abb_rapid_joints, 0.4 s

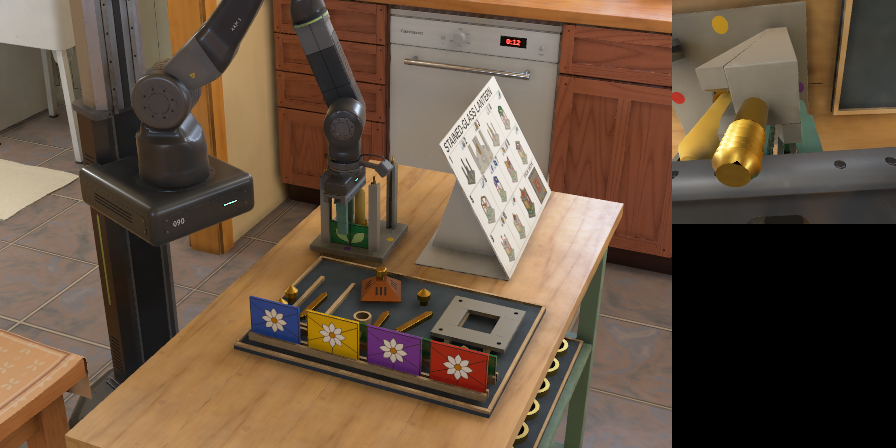R joints -40 47 111 0 22 16, 382 190 59, 0 0 -100, 42 -91 0, 17. Torso joints 487. Base. Camera 1669 -991 958, -66 59 -46, 67 74 -1
MoveAbsJ [-40.5,47.2,111.2,0.1,21.8,15.5], vmax, fine, tool0;
g_MoveTo 17.1;
Set_torso [487.0];
Set_base [0.0,0.0,0.0];

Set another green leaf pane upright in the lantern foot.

MoveAbsJ [-35.3,39.0,109.1,0.0,32.1,10.8], vmax, fine, tool0;
g_MoveTo 20.1;
Set_base [-0.1,0.2,0.0];
